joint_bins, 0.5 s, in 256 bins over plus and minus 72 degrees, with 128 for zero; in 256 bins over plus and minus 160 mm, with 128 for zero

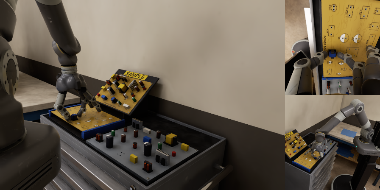R joints -28 38 -11 102 -5 44 32, 600 169 45, 7 -4 -100, 87 -48 8, 29, tips 0 -27 176, 30 108 170, 0 25 178, -30 106 171. Torso joints 899. Base. Camera -177 -329 378, 93 25 -26, 27 -96 5

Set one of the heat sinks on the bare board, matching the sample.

128 125 128 129 127 130 127 51 128 128 128 128 134 123 128 128 128 128 137 121 128 128 128 128
